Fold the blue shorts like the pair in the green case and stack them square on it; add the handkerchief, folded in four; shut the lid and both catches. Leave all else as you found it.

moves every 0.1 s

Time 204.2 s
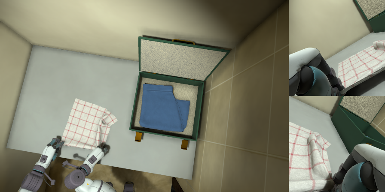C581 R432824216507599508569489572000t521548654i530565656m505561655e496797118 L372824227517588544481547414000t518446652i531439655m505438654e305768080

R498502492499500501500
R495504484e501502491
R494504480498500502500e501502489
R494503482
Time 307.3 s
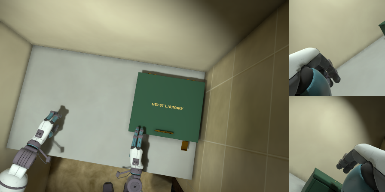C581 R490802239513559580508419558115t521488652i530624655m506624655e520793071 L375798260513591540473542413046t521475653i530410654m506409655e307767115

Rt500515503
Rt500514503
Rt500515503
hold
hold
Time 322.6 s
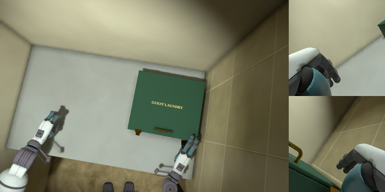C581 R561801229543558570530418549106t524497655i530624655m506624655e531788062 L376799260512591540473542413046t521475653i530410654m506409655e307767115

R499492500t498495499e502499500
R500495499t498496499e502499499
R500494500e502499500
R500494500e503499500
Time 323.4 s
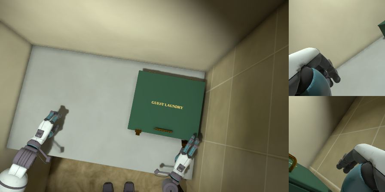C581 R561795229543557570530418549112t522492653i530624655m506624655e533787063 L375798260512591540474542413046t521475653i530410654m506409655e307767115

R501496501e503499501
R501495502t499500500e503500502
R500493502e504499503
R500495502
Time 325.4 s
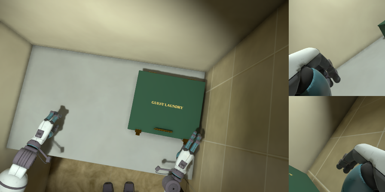C581 R562788235542558569531419550119t519485651i530624655m506624655e539786069 L375798260513591540473542413046t521475653i530410654m506409655e307767115

Rt505514504
Rt505515504
Rt506516504
Rt506516504
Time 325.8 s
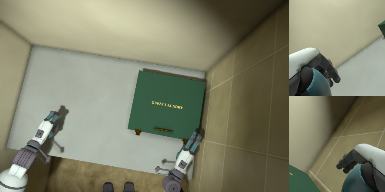C581 R562788234542559569531419550117t519487652i530624655m506624655e540786068 L375798260513591540473542413046t521475653i530410654m506409655e307767115

Rt507517504
R501499505503501499500
R501499505t507517503
R502498506
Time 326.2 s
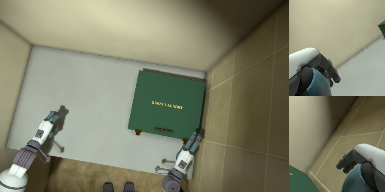C581 R561788235543558569530419550115t520489652i530624655m506624655e539786069 L375798260513591540473542413046t521475653i530410654m506409655e307767115

R502498507t507518503
R502498508t508518504
R501498507t508517504e496503506
R500498506503500499500e496503505
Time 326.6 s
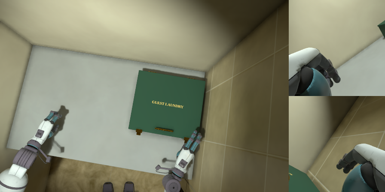C581 R562788236543558569530419550113t519491653i530624655m506624655e540786070 L376798260512591540473542413046t521475653i530410654m506409655e307767115

R501498507t510517504
R501499507503501500500
Rt511517504
Rt511514502
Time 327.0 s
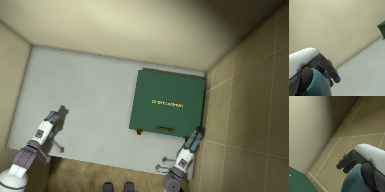C581 R562787237543557569530418549105t521499655i530624655m506624655e540786071 L375798260512591541474542413046t521475653i530410654m506409655e307767115

Rt510508501
Rt509506501
R501500503t509504501
R499498499t509503501
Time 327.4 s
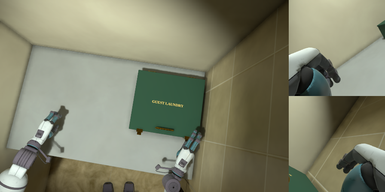C581 R562787236544558569530418549105t522499655i530624655m506624655e540786071 L375798260513591540474542413046t521475653i530410654m506409655e307767115

R496495494503500501500t509502500
R492492489502498501500t506499500
R488490485500496501500t496493499
R485490484499495501500t492492499
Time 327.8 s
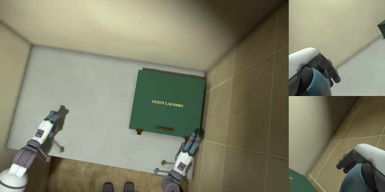C581 R559784232541557571529418549106t529498655i530624655m506624655e540785066 L375798260513591540474542413046t521475653i530410654m506409655e307767115

R483491485498496502500t492494499e512489484
R482493486497496502500e513489486
R481493487497496502500e515488488
R481495487495495502500
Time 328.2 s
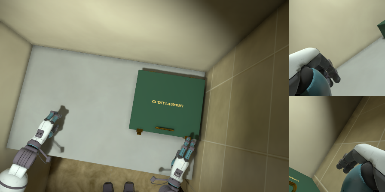C581 R551781226535561571528421554111t521492654i530624655m506624655e546780059 L376799260513591540473542413046t521475653i530410654m506409655e307767115

R480493488495495502500
R480496488494495503500
R480496489494496503500
R479495490494496502500
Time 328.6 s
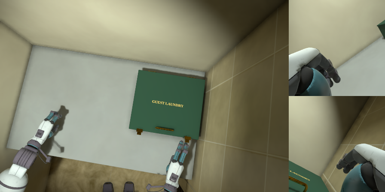C581 R542779220528568568527427562112t521492653i530624655m506624655e554774056 L376798260512591540473542413046t521475653i530410654m506409655e307767115

R479497489495496502500e516488498
R480497489495496502500
R481497490496497502500
R484497493496498502500
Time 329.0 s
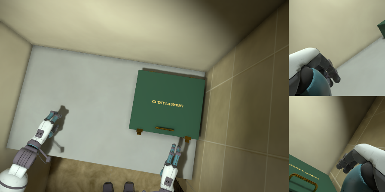C581 R534778216523573565525431568112t521492653i530624655m506624655e559770056 L375798260512591540474542413046t521475653i530410654m506409655e307767115

R489498495497498501500
R495499498
hold
R500500500
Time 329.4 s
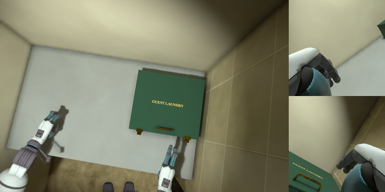C581 R530778214521575563525434571112t521492653i530624655m506624655e560769056 L375798260513591540473542413046t521475653i530410654m506409655e307767115

hold
hold
hold
hold
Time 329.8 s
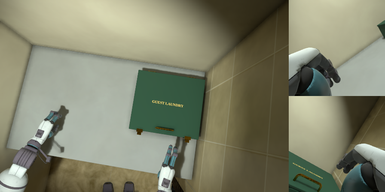C581 R530778214521575563525434571112t521492653i530624655m506624655e560769056 L375798260513591540473542413046t521475653i530410654m506409655e307767115

hold
hold
hold
hold
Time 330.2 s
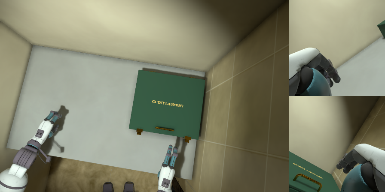C581 R530778214521575563525434571112t521492653i530624655m506624655e560769056 L375798260513591540473542413046t521475653i530410654m506409655e307767115

done
